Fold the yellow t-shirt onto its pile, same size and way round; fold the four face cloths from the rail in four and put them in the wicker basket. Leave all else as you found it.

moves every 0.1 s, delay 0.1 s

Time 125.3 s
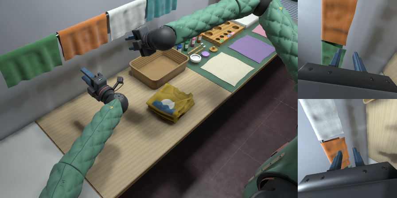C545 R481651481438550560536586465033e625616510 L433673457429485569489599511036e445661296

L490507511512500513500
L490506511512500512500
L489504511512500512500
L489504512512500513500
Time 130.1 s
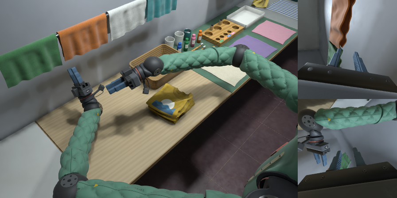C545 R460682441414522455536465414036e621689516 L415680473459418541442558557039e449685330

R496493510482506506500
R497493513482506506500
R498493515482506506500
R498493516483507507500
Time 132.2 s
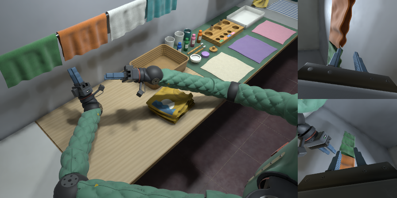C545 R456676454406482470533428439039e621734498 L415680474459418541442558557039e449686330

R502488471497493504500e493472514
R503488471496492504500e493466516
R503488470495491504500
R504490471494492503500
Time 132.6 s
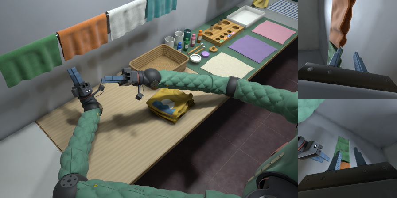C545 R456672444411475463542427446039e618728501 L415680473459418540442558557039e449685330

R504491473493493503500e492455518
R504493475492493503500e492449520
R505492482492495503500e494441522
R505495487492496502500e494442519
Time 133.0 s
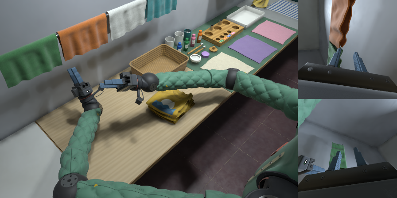C545 R457669434416467457551425458039e616716506 L415680473459418541442558557039e449685330

R504497493491498501500e493445515
R504500500490500500500e494450512
R504502508490502499500e497455510
R503503515491504499500e498457508
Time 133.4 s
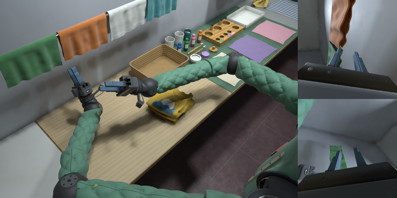C545 R458669432418460459553421470039e615695512 L415680473459418541442558557039e449685330

R503505522491507499500e498459506
R503507529491509499500e499459505
R505508535492510499500e501462504
R506507540493512499500e502465503
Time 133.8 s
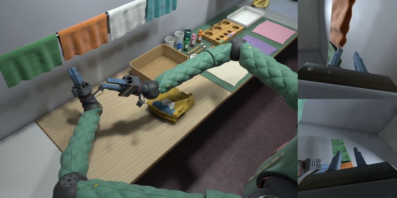C545 R458671441414457472550417476039e616677516 L415680473459418541442558557039e449685330

R508507543493513499500e501466502
R509507545494514499500e502468501 Le502504509
R511505547495515499500e502471500
R513505547496515499500e503474499 Le503508508
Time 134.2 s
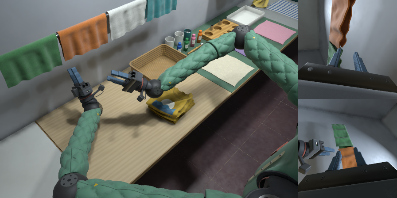C545 R461675459411456492545414476039e618661517 L415680473459418541442558557039e449685330

R515503546497514499500e503474499
R516504543498513499500e504478499
R515501538498512500500e501482498
R514501533498512500500e499488498
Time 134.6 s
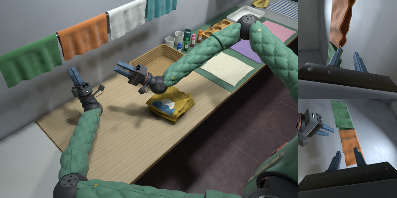C545 R466677478410457512539412472039e622648518 L415680473459418541442558557039e449686330

R512500526499510500500e498492498
R511499520499507500500e497494498
R508499514499505500500e498497499
R505499508e496501499
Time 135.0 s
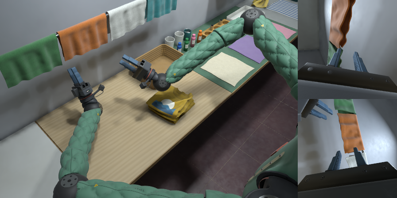C545 R471678491413457525535412468039e624642517 L415680474459418541442558557039e449686330

R503499503500501500500
hold
R501498499
hold
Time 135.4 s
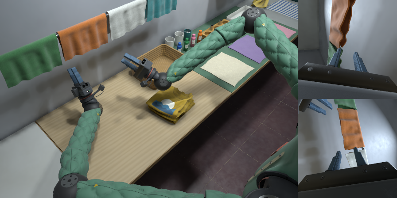C545 R473678493414457527534412467039e625641517 L415680474459418541442558557039e449686330

hold
hold
R500499501501501501500
R497499503501501503500
R493499505502502505500
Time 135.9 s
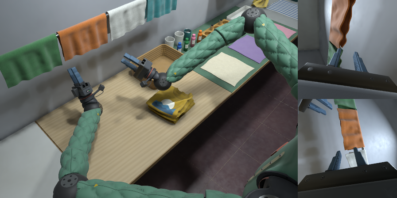C545 R472678493414457527534412467039e624641517 L415680474459418541442558557039e449686330

R490499508503503507500e478516495
R487500510504504508500e473518493
R485500512505504510500e471522492
R485500512505504511500e469527491
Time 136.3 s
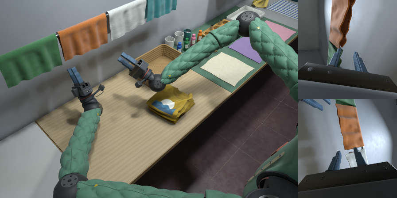C545 R468678496419448529540417462039e618645516 L415680474459418541442558557039e449686330

R485501513505505511500e469528490
R485499513505505511500e468525488
R485499512505504511500
R486500512505504510500
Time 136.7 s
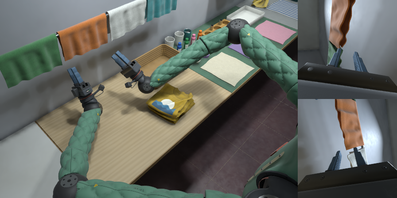C545 R460679502430434529550427453039e608653512 L415680474459418541442558557039e449686330

R486500512505505510500
R487500511504504509500
R489500509503503508500
R493500506502503506500e477517486
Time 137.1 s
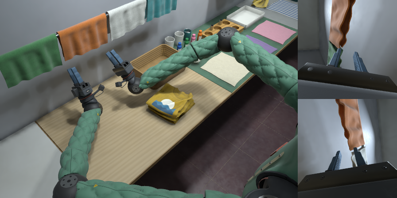C545 R454679507442423527556438446039e598661508 L415680473459418541442558557039e449686330

R497499504502502504500
hold
R501499501
hold
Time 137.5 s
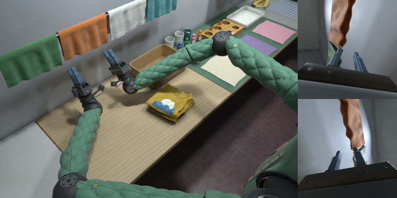C545 R451680508447419527559443442039e593664505 L415680473459418541442558557039e449685330

hold
R502497500 L501496499
R502495501 L501494499
R501491501 L501489499
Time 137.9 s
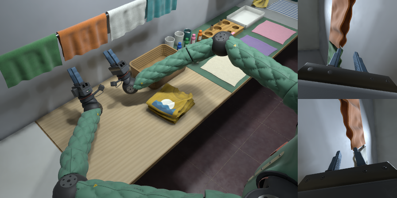C545 R451679509447419527558443443039e593664505 L415679473459418541442558557039e449685330

R500488502 L501485499
R500486502499500500500 L500483499
R501486502 L500484500
R500486502 L500484500
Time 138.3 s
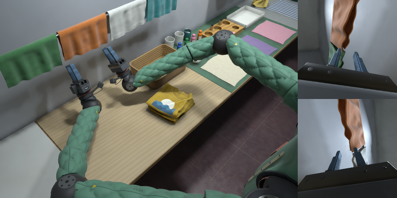C545 R450675509447420527558442443039e593662505 L414674473459418540442558557039e449683329

R500486503 L500484501e501496509
R499485502e492499495 L500484501
R500486502 L500484502
R500488501 L500487501
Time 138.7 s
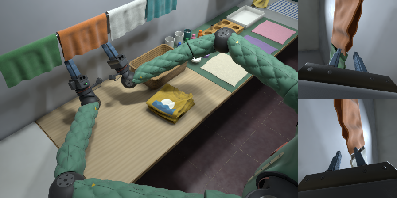C545 R449670510447420527558442443039e594660505 L414668474459418541442558557039e448680329

R501492501 L500492501
hold
hold
R501498500500500500487 L502498500500500500487
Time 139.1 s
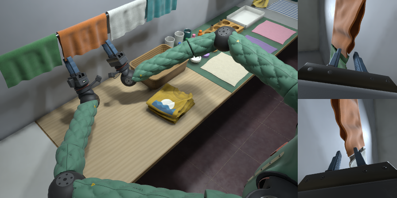C545 R449668511447420528558442443039e594658505 L413666474459418541442558557039e448679329

R502498500
hold
hold
R501498500500500501488 L502498500500500500488
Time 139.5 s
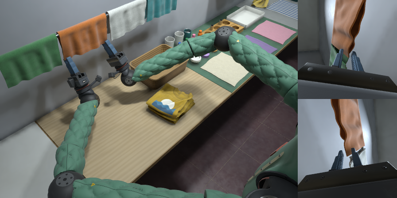C545 R449668511447420528558442443026e594658505 L413666474459418541442558557026e448679329

hold
hold
hold
R503498500500500500493 L502498499500500501493
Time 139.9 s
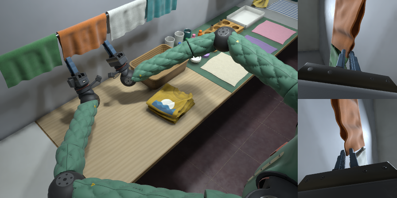C545 R449668511448419528559442443014e594658505 L413666474459418541442558557014e448679329

R502498500500500500493 L502498499500500501493
R502499500500500500495 L502498500500499500495
hold
L502498500500500500500
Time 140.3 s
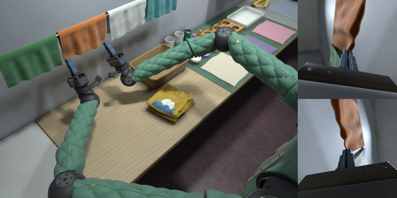C545 R449668511448419528559442443002e594658505 L413666474459418540441558557004e448679328

hold
hold
hold
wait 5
R504498497500500499500 L504498498500500499500
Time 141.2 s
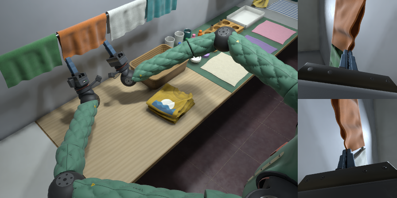C545 R449668511447419528559442443002e594658505 L413666474459418540441558557003e448679328

R506498495499500498500 L506498496498500498500
R511497491497499495500 L510498491496500496500
R515498487495498493500e511493506 L514498487494500495500
R519498485494497491500 L518499484493500493500
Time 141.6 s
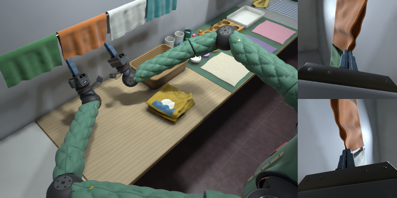C545 R451668509444422529557439445002e597657507 L415666472456421543443561555003e447679325

R520499482494497490500 L520499482492500492500e497496478
R521500482493497489500 L520500481491500491500e497493476
R520500481493497488500 L520500481490500490500
R520499481492497488500 L520501481490501490500
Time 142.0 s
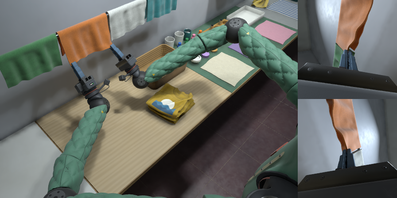C545 R459668502433434533549427453002e607650512 L422666465447432551451573548003e446676313

R521500481492498489500e518489506 L520501481490501490500
R521500481491498489500e518486505 L520502481490500490500
R521500481490498488500e516489504 L521501480489500489500
R521500482489499489500e516490504 L521502481489500489500
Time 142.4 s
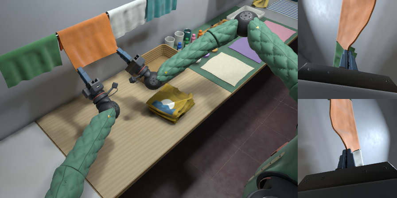C545 R467669494422450538537414464002e618643515 L430668457439448560463586536003e445673301

R521501481489499489500e515488503 L521501480489500489500
R522501480489499488500e514489502 L521503480489500489500
R521501480489499488500e512489501 L520502480488500489500
R520501481488499488500e511486500 L520503481488500488500
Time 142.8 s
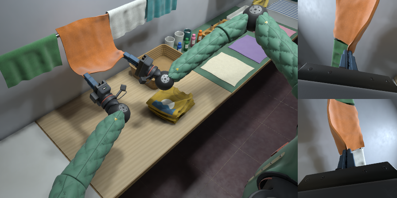C545 R475670486415470542523405478002e626637517 L438669448432468566477595523003e446668291

R518501483488499488500e510485499 L519503483489500488500
R517502485489499488500e510486499 L516503485489500488500
R515502487489500488500e507486498 L514503487488500489500
R513503488489500488500e505485497 L513503488488500489500
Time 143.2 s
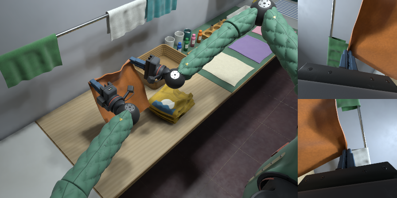C545 R483671479411492544506400494002e632630517 L446671441429491570494600507003e446663283

R512504488489501488500e502485496 L513504488488500488500
R512505488489501488500e501485495 L512505489488500488500
R512505489489502488500e500484495 L512505489488500488500
R512506490489502488500e500485495 L512507490489500488500
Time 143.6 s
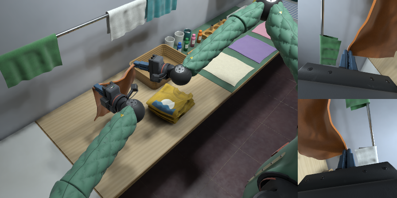C545 R487673474412514545489401509002e635623515 L450673436429514569510599490003e447656279

R511507490488502488500e499486495 L512507490489500488500
R511508490488501488500 L511508490488500489500
R510508491489501488500 L509508491488500489500
R509509492489502487500 L509509492488500488500
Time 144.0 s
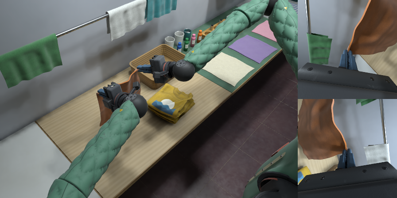C545 R492677469417535543474407525002e636616513 L455677432433536565526593475003e448652278

R508509493489502488500 L508508493489500488500
R506509494490501489500e495492495 L507508495490500489500e500490507
R505507496491501491500e495493495 L505506496491500491500
R504505498494501493500 L504503498493500494500
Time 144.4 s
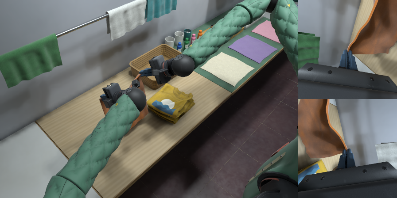C545 R494681466425555538460417539002e636611511 L457681429441556558541583461003e448648278

R503503499496501495500 L503502498495500496500
R502501499
L502499500
hold
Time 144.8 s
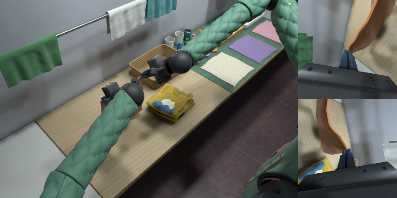C545 R495683466430562535454423545002e635609510 L458683428445564554546577455003e449646279

hold
hold
hold
hold
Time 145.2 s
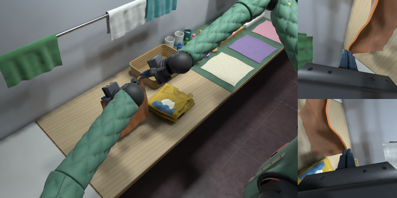C545 R495683466430562535454423545002e635609510 L458683428445564554546577455003e448646279

hold
hold
hold
hold
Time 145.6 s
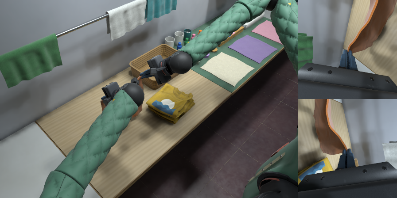C545 R495683466430562535454423545002e635609510 L458683428445564554546577455003e448646279

hold
hold
hold
hold
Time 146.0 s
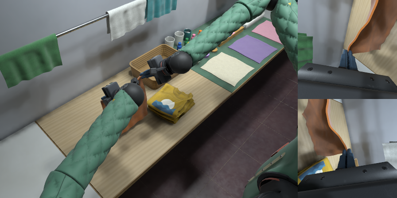C545 R495683466430562535454423545002e635609510 L458683428445564554546577455003e448646279

hold
hold
hold
hold
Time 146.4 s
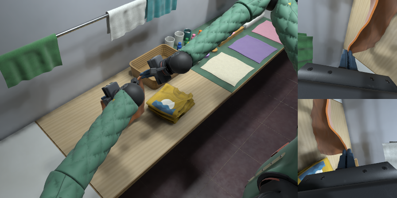C545 R495683466430562535454423545002e635609510 L458683428445564554546577455003e448646279

hold
hold
hold
hold
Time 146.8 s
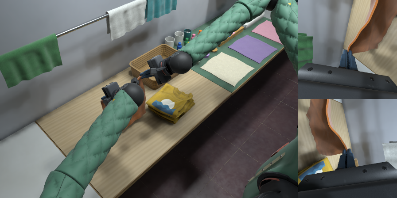C545 R495683466430562535454423545002e635609510 L458683428445564554546577455003e448646279

hold
hold
hold
hold
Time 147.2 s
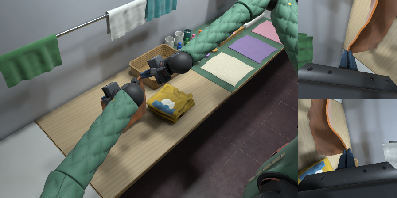C545 R495683466430562535454423545002e635609510 L458683428445564554546577455003e448646279

hold
hold
hold
hold
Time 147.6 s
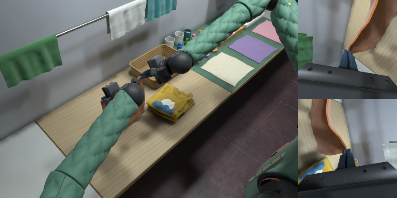C545 R495683466430562535454423545002e635609510 L458683428445564554546577455003e448646279

hold
hold
hold
hold
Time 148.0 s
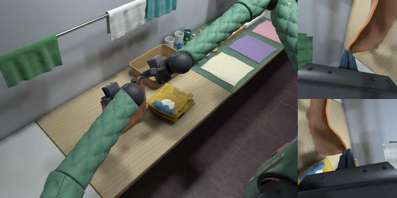C545 R495683466430562535454423545002e635609510 L458683428445564554546577455003e448646279

hold
hold
hold
hold
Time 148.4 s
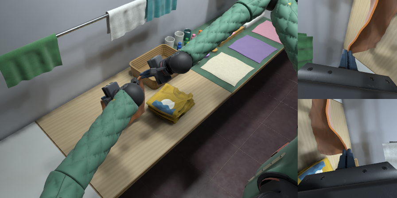C545 R495683466430562535454423545002e635609510 L458683428445564554546577455003e448646279

hold
hold
hold
hold
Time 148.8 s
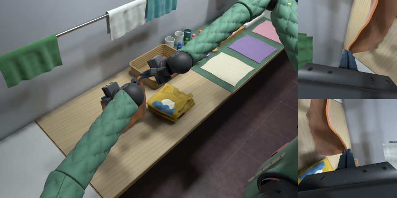C545 R495683466430562535454423545002e635609510 L458683428445564554546577455003e448646279

R501500501499500499500 L500500501499500499500
R499503502498500498500 L499503502498500498500
R497507505496500496500 L497507505496500496500
R494511507494500494500 L495511507494500494500
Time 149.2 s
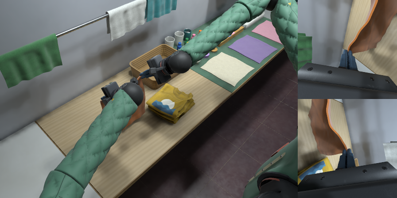C545 R495684466431564535453424546002e635609510 L457684428446565553547576454003e448646280

R493514509493500492500 L493513509492500492500
R492515510492500492500 L491515510492500492500
R491515511493500493500 L490515511493500493500
R490514512495501494500e484508499 L490514511495500495500
